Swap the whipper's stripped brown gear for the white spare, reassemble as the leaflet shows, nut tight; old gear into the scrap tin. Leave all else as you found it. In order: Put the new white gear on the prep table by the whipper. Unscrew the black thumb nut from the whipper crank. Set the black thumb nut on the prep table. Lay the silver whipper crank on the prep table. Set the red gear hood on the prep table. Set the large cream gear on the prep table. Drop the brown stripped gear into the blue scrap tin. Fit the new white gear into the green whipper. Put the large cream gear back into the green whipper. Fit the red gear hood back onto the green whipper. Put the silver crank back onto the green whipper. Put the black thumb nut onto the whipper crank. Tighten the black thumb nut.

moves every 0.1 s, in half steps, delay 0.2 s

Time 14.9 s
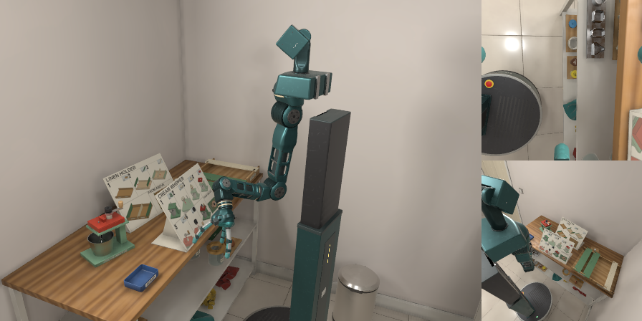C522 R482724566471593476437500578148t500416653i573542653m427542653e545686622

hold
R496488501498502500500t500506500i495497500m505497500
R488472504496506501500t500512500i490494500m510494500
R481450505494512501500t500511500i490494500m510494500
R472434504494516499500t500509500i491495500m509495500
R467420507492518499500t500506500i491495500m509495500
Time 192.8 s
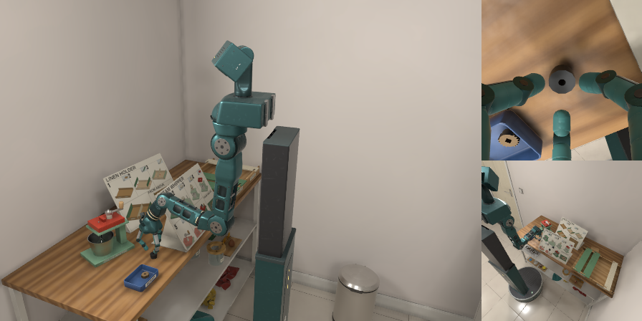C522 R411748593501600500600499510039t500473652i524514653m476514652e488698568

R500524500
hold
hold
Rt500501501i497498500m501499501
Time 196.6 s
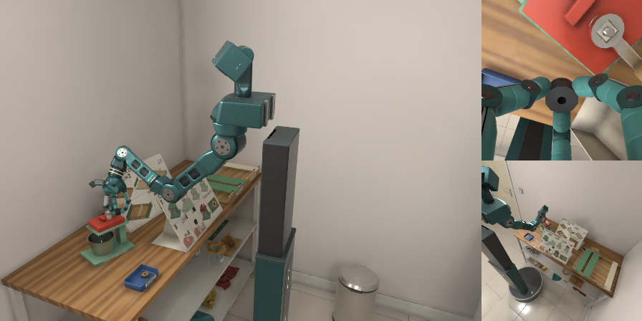C522 R374702596500600500547500588025t500480652i518510652m481511652e438672589

R463500530500464502500
R465500529502466500500
R470500523502470500500
R477500518500476500500
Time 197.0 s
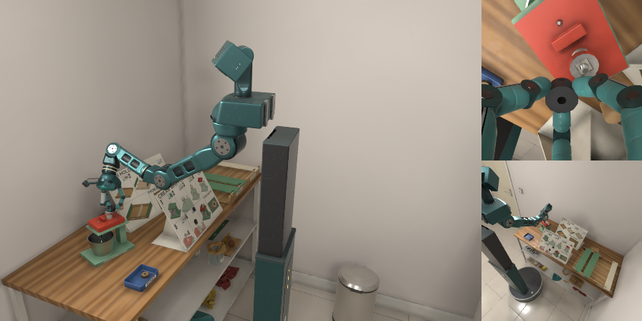C522 R366702602500600500521500598025t500480652i518510652m481511652e429659594

R488500510500486500500
hold
hold
hold
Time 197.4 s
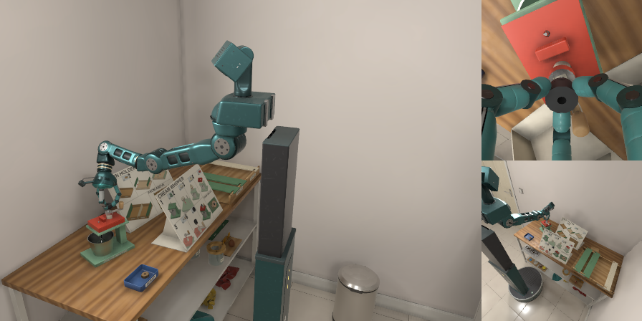C522 R361702606500600500504500600025t500480652i518510652m481511652e422645597

R498508498t500517492i477487485m523487486
R496514497t500523488i469482478m530483479
R496518499t500524487i469482477m531482478
R498518500t500525486m532482477
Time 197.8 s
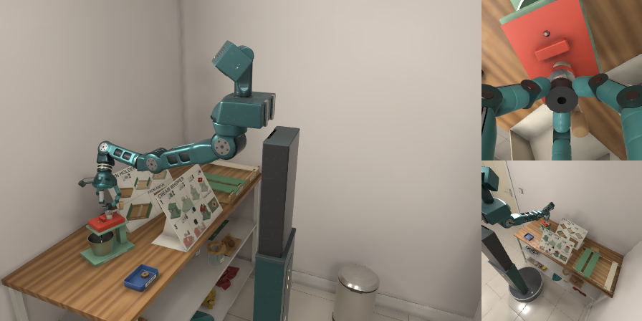C522 R361702606500600500504500600025t500480652i517510652m481511652e422645597

R500512500i469482477m531482478
hold
Ri468482476m532482476
Rt500525486i468481476m533482476
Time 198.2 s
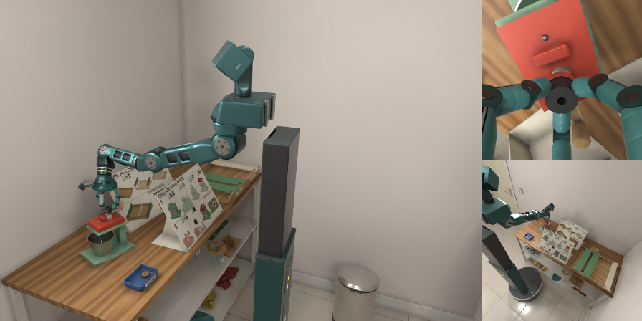C522 R361705606500600500504500600024t500480651i517510652m481511651e422644597

R498502500500506500500
R498502500500534500500t500526485i467481475
R498502500500564502500
R498502500500582502500
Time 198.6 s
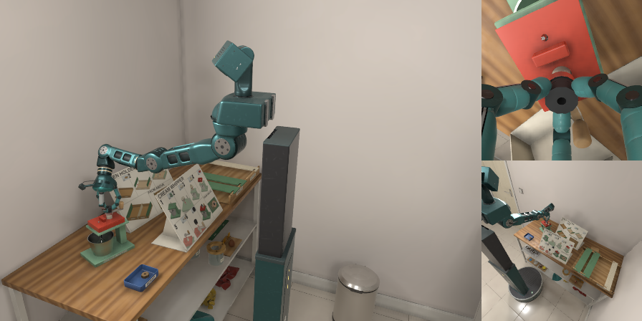C522 R361705606500600500508500600024t500480651i517510651m481511651e422644597

R500502500500596500500
R500502500500608500500m534481475
R500502498500612502500
R498502498500612502500
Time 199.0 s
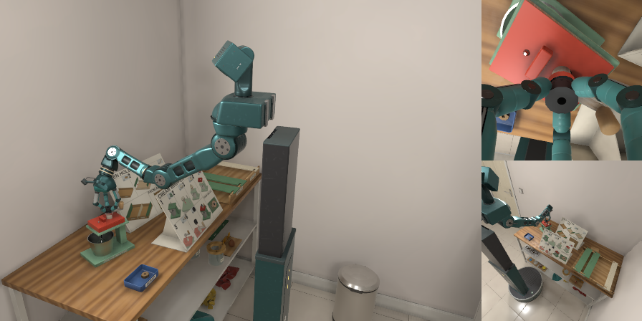C522 R361706606500600501566499575024t500480651i517510651m482511651e430661594

R498502498498612502500
R498502498500596502500t500516492i478487487m522488487
R498502498500554500500t500503499i496498499m504498499
R498502498500520500500t500499500i501500500m499500500
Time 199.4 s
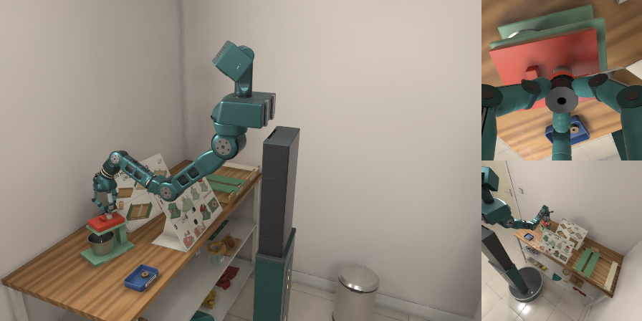C522 R361706606500600500600500504024t500480651i517510651m482511651e436671587

Rt500499500i501500500
R498502498500484500500t500498500i501500500m499501500
R498502498500440498500t500498500i501501500m498501500
R500500500502406498500t500496500i502501500m497502500
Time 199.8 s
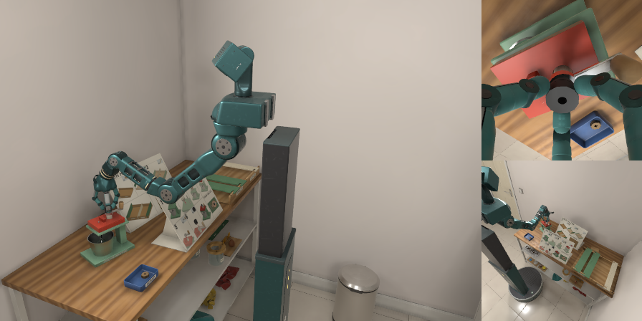C522 R361706606499600500599501490029t500478652i520511652m480512652e437672585

R498500502500392500500i502501499m498501500
R498500502498388502500t500499500
R498498502498388502500t500499500i502501500m499500500
R500498502500394500500t500499500m499501500
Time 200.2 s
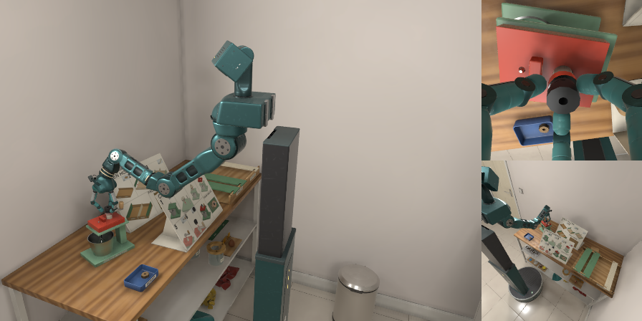C522 R361706606501600501583499555035t500474652i522513652m477513652e435668590

R500498500500408500500t500498500
R500500500500420500500i501501500m499501500
R500498500500436500500t500503501i497498501m503498501
R502494500500462500500i496498500
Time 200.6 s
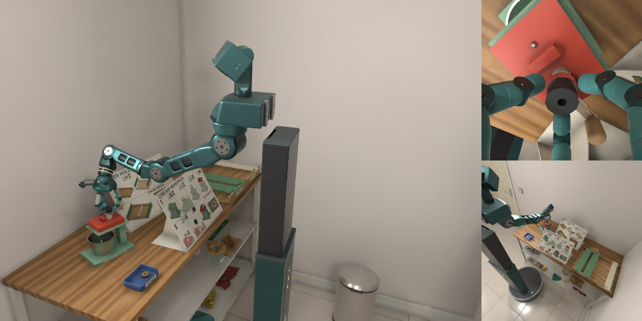C522 R361706606500600500525500597038t500473652i523513652m477514652e427654596

R504494501500486500500t500504500m504498500
hold
R502500500500512500500t500511496i486492494m514492494
R500500500500542500500t500521491i474485485m525485485
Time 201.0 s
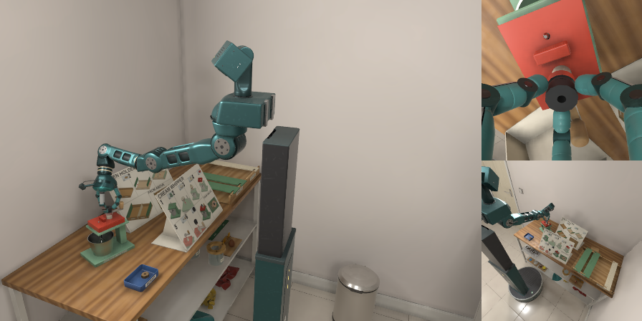C522 R361705606500600500501500600031t500476652i520512652m479512653e422644597

R500500500500568500500t500521489i473485483m526485483
R500500500500586500500t500520490
R500500500500600500500t500518491i477487486m523487486
R502498500500610502500i476486485m524486485
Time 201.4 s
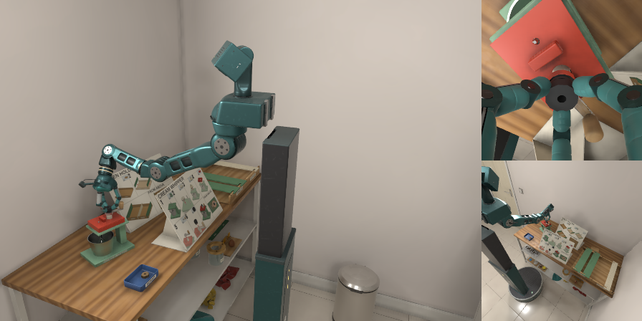C522 R361705606500600501535499594025t500479652i518510652m482510652e426653596

R502500500500612502500t500520490i475485484m525485484
R500500500500612500500t500521489i474485483m526485483
R502498500500612500500t500520489
R500498500500588502500t500510495i486492493m514492493
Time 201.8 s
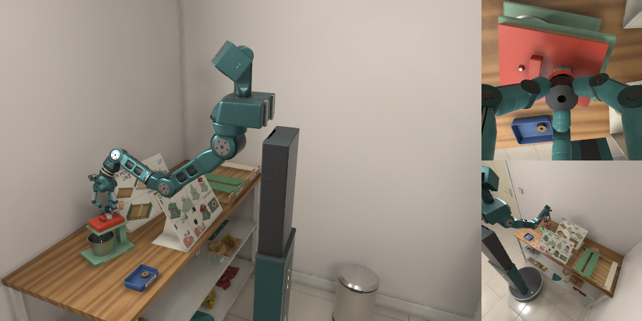C522 R361705606500600500592500540025t500479652i518510652m482510652e435668590

R500498500500546502500t500501500i499500500m501500500
R500498500500516500500t500499500i501500500m499500500
Rt500499500i501501500m499501500
R500500500500474498500t500498499i501501499m499501499
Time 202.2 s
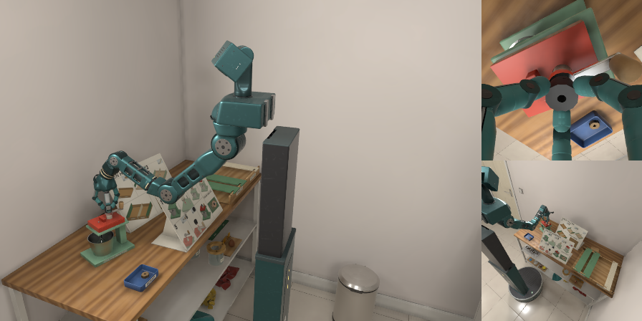C522 R361705606499600500599501489028t500478652i519511652m481511652e437673585

R502500498500430500500t500498499i502501499m499501499
R502500500500400500500t500496500i503502500m497502500
R500500500500388500500m498501500
R498500502500388500500m498501500
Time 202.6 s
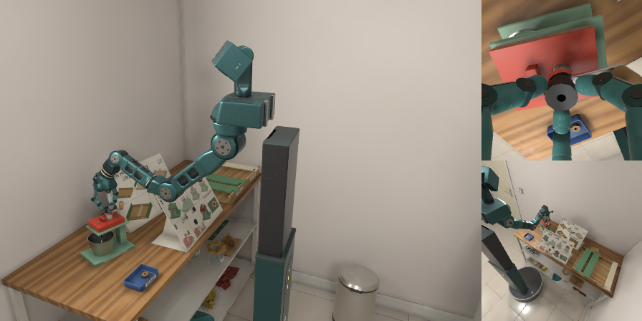C522 R362705606500600500598500521032t500475651i521512652m479512652e437671587

R498500502500388500500i502501500m498501500
R500500500498394500500t500499501m498501501
R500498500498404500500
R500498500500416500500t500501501i499499501m501500501
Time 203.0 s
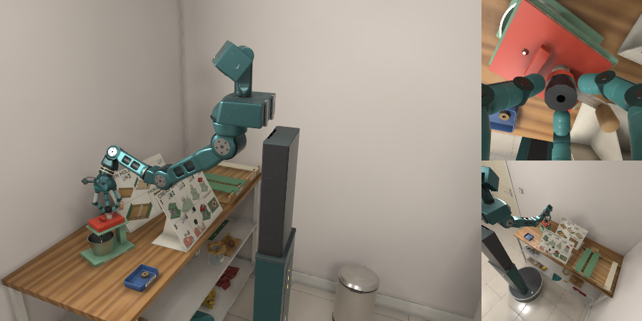C522 R361705606500600501551499586038t500473652i523514652m477513652e431661594

R500498498500444500500t500505500i497498501m504498500
R500500498500476500500t500506500m505497500
R500502500500494500500t500506500i495497500m505497500
R500500500500502500500t500503499i495497498m504498498
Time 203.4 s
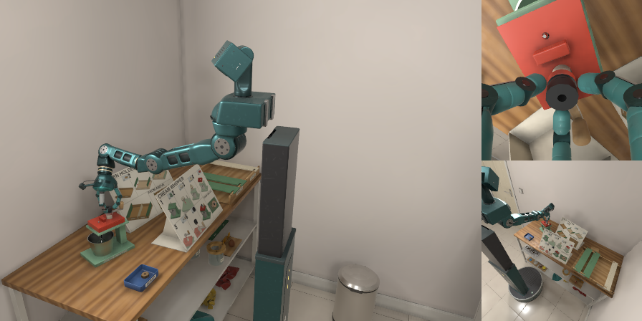C522 R362705606500600500502500600035t500475653i522513653m478513653e423645597

R500500502500530500500t500511495i486492493m513492493
R500500502500560500500t500518491i478487487m522487487
R500500500500580500500
R502498500500594500500t500520490i476486486m524486486
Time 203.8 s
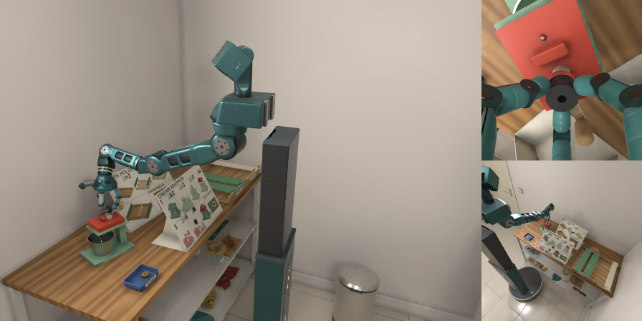C522 R361705606500600500516500599026t500479652i519511652m481511652e424647597

R502498500500606502500i476486485m524486485
R502498500500612502500
R502498500500612500500
R502498500500612500500
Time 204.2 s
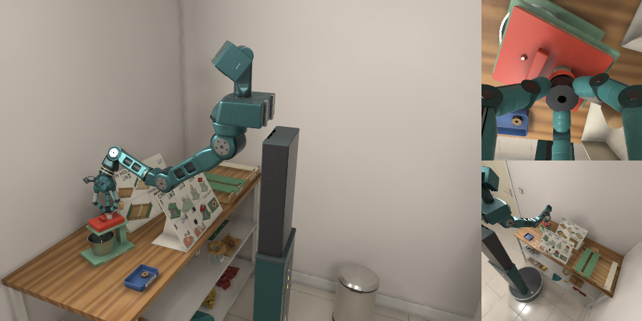C522 R361705606500600500577500564025t500480652i518510651m482510651e432664593

R502498500500602502500t500514493i483490491m517490491
R500498500500564502500t500504498i495497498m505497498
R500498500502524500500t500499500i501500500m499500500
Rt500499500
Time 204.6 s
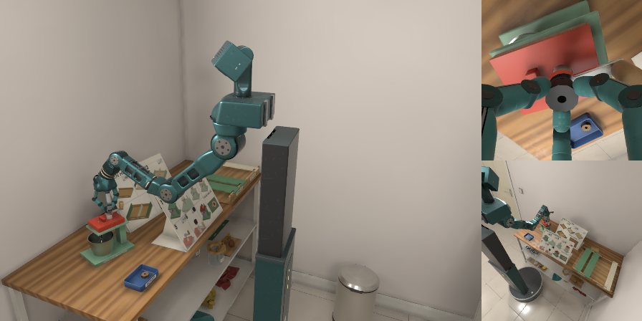C522 R361705606499600500600501494025t500479652i518511652m482511652e437672586

R502500500500500498500t500498500i501501500m499501500
Rt500498500i502501500m499501500
R500500498500500500500t500496500i503502500m497502500
hold
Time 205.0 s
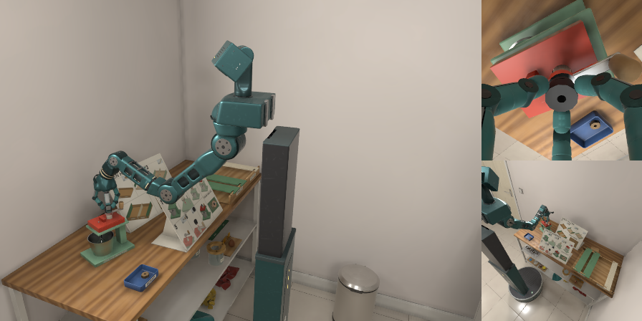C522 R361705606500600500599500489030t500477652i520512652m479512652e437673585

Ri502501500
R502500500500472500500t500498500i502501500
R502500500500426498500m499501500
R500500502500398498500
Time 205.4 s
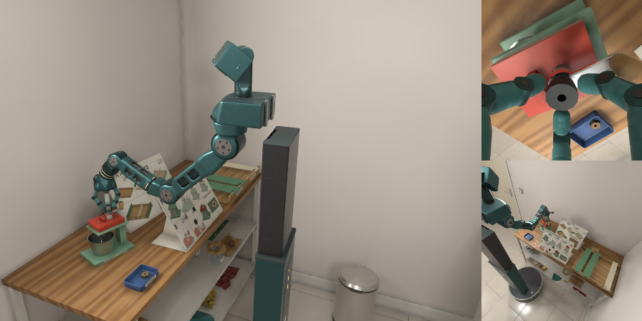C522 R361705606499600500600501491037t500473652i523513652m477513652e437673585

R498500502500390500500
R498500502498388502500
R498498502498388500500
R500498500500396500500
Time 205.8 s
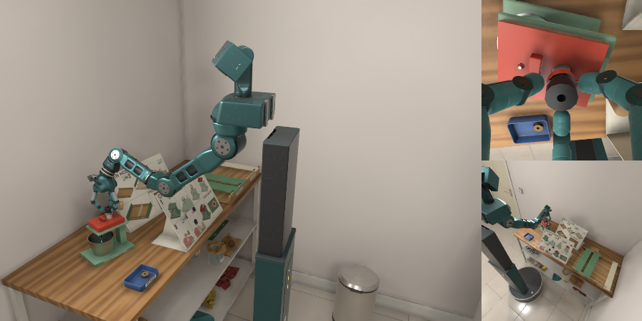C522 R362705606500600501580499560039t500472652i524514652m476514652e434668590

R500498500500408500500
R500500500500418500500t500502500i499499500m501499500
R498498500498446500500t500505500i496498500m504498500
R500500498498476500500
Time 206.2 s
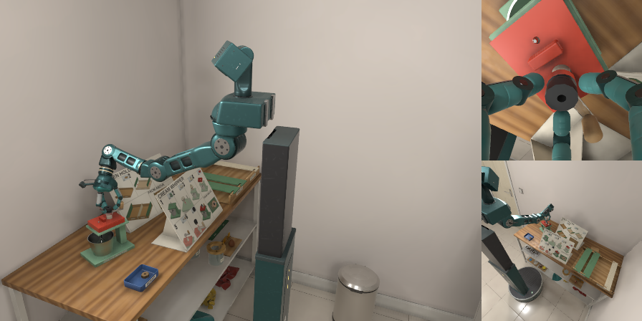C522 R361705606500600501519499598039t500472652i524514652m476514652e426653596

R500500500500494500500t500504500i496498500m504498500
R502500500500502500500t500504500i496498500m504498500
R500500502500530500500t500507497i491495496m509495496
R500502500500562500500t500518491i477487487m523487487
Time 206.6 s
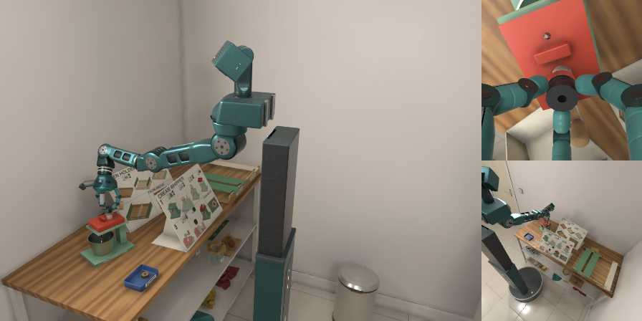C522 R361705606500600500501500600030t500477652i520512652m479512652e422644597

R500500500500580500500t500527484i468482476m532481476
R502498500500594500500t500524487i471483480m530483479
R502498500500606500500
R502498500500612500500t500524487i471483480m530483479
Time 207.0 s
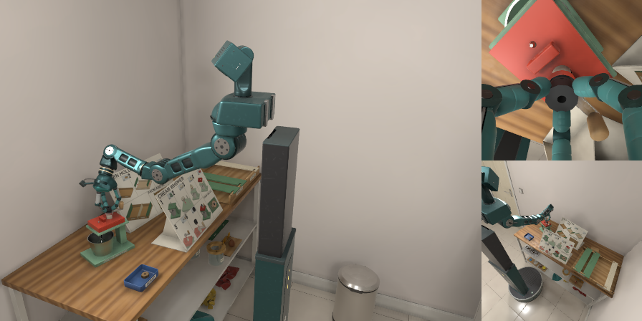C522 R361705606500600500545500589025t500480651i518510651m482510651e428656596

R502498500500612502500t500525486i471483479
R502498498500612502500
R500498498500602500500t500518491i478487487m522487486
R500498500500564500500t500505498i493496497m507496497
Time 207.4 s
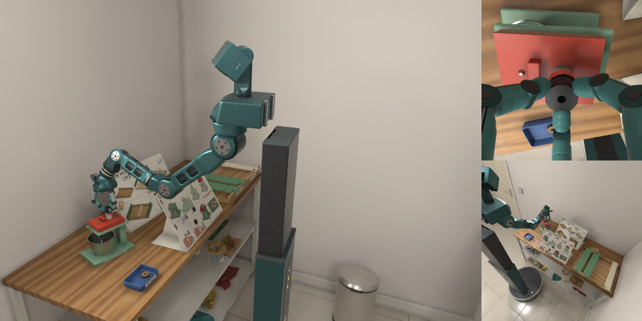C522 R361705606500600500596500528025t500480651i518510651m482510651e436669589

R500498498502524500500t500499500i501500500m499500500
Rt500499500
R500498500500490500500t500498500i501501500m499501500
R502500500500450498500t500498500i501501500m499501500
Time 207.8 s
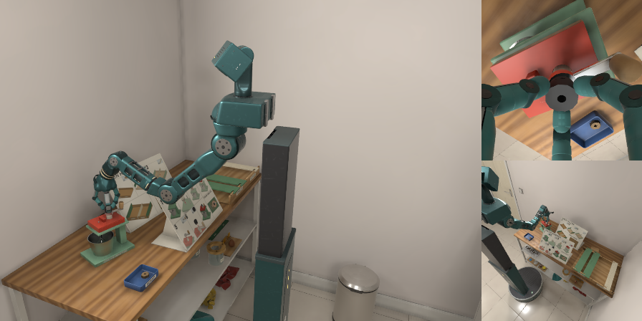C522 R361705606499600500599501489028t500478652i519511652m481511652e437673585

R502500500500410498500t500497499i502501499m498501499
R500500500500392500500
R500500502500388500500t500499500i501501500m498501500
R500500502498388500500t500499501i502501501m498501501
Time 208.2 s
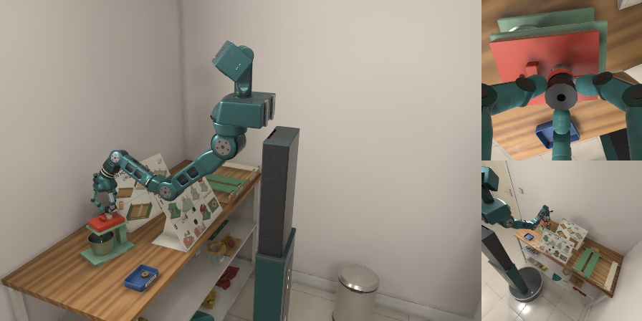C522 R362705606500600501594500533033t500475651i521512651m479512651e436671588

R498498500498390500500t500498501i502501501m498501501
R498498500500400500500i502501501m498501501
R498500500500412500500
R500500500498432500500t500504500i497498500m503498500
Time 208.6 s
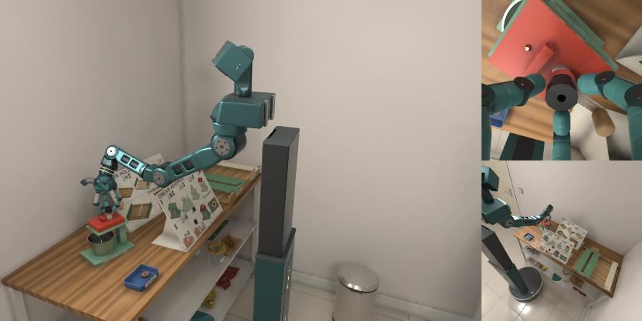C522 R361705606500600501541500591037t500473652i523513652m477513652e429659595

R502498498498462500500i496498500
R502500498500486500500m504498500
R500500500t500504500i496498500m504498500
R500500502500516500500t500502500i496498499m503498499
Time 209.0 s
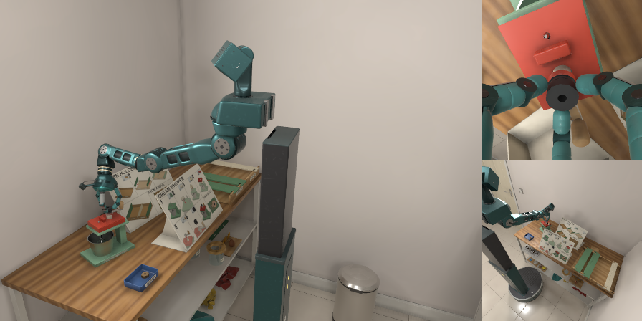C522 R362705606500600500501500600032t500476652i521512652m479512652e422644597

R500502500500546500500t500511496i485492493m514492493
R500502500500570500500t500518490i477487485m523486485
R500500500500588500500t500521489i474485483m526485483
R500498500500602500500t500521489i474485483m526485483
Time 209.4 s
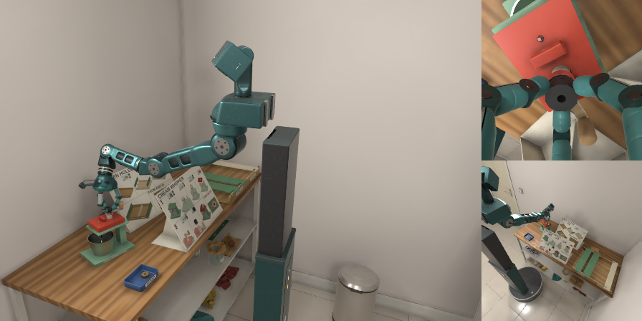C522 R361705606500600500522500597026t500479652i518511652m481511652e425649597

R502498500500610502500t500524487i471483480m530483479
R502498500500612502500t500527484i468481476m533481475
R502498498500612500500
R500498498500610500500t500526485i469482477m531482477
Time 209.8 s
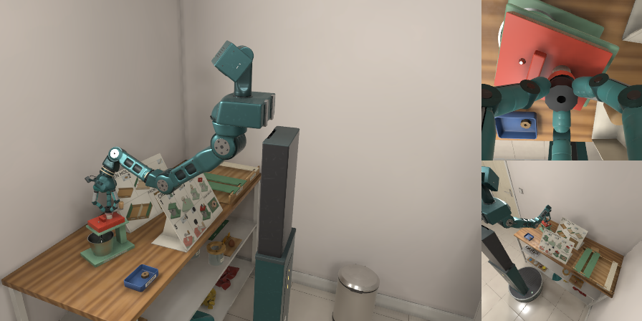C522 R361706606500600500583500556025t500479651i517510651m482510651e433665592

R500498498500584502500t500513494i484491491m516490491
R500496498500542502500t500499500i499500500m501500500
R500498500500512500500t500499500i501500500m499500500
R500498500t500499500i501501500m499501500
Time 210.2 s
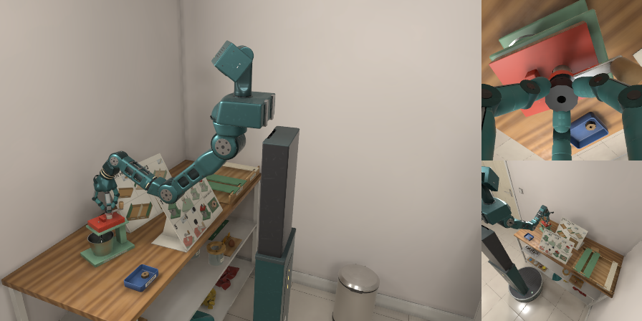C522 R361706606499600500600501491025t500479651i518510651m482510651e437673585

R500500500502472498500t500498500m499501500
R500500498502428498500t500497500i502501500m498501500
R502500500500398498500i501501499m498501499
R500500502498388500500
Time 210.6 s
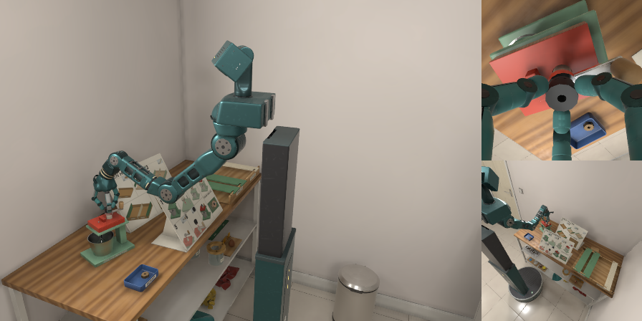C522 R362705606500600501600500504031t500476652i520512652m480512652e437672585

R500500502498388500500i501501500m499500500
R500500500500388500500t500499500i502501501m498501501
R498500500500396500500t500498500i503501501
R498498500498406500500t500498501m498501501
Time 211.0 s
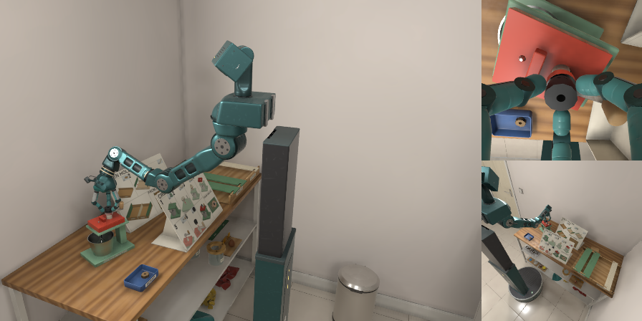C522 R362705606500600501566499575034t500474652i521512651m478513651e433665592

R500498500498418500500t500500501i500500501m500500501
R500498500500446500500t500503501i497498501m503498501
R500500500500476500500t500505500m504498500
Rt500505500i496497500m505497500
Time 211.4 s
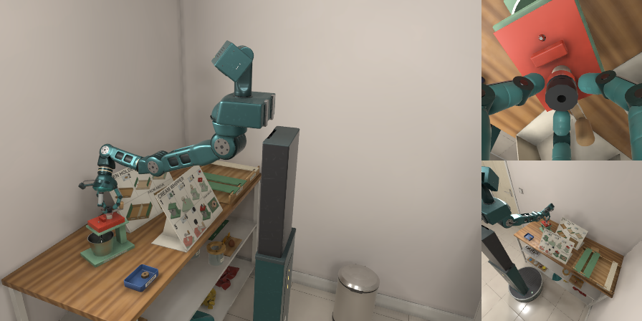C522 R361705606500600500506500600038t500473652i523513652m476514653e424648597

R502500500500504500500t500503499i496498498m504498498
R500500500500530500500t500512495i485491492m515491492
R500502500500560500500t500520490i475485485m525485485
R500500500500580500500t500522488i473484482m528484482
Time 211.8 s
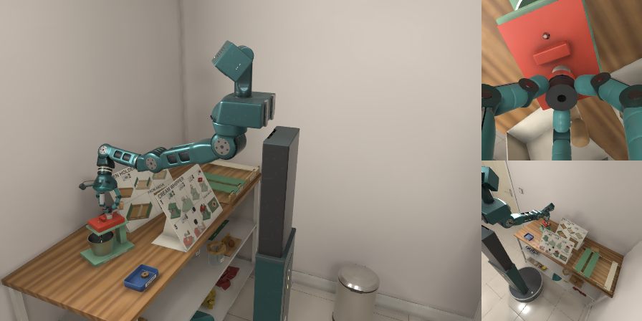C522 R361705606500600500504500600029t500477652i520511652m480511652e422644597

R502498500500594500500t500523488i472484482m529483481
R502498500500606502500t500524487i471483480m530483480
R500498500500612502500t500525486i470482479m531482478
R500498498500612502500
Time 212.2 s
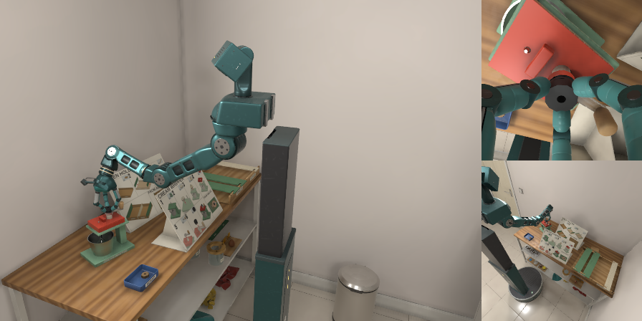C522 R361706606500600500562499579025t500479651i518510651m482510651e430660594

R500498498500612500500
R500498500500602500500t500518491i478487487m522487487
R500498500500564502500t500505498i493496497m507496497
R500498498502526502500t500499500i501500500m499500500
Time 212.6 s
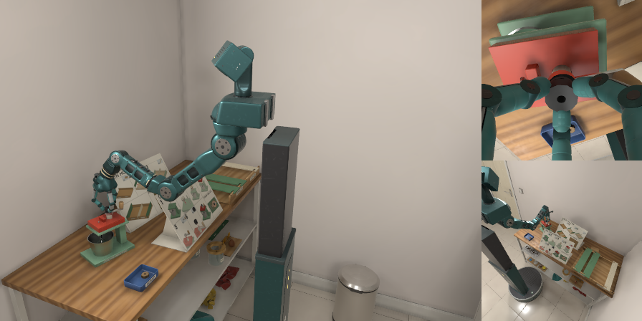C522 R361706606500600500600500508025t500479651i517510651m482510651e436671587

Rt500499500
R500500500500500498500t500498500i501501500m499501500
Rt500498500m499501500
Rt500497499i502501499m498501499
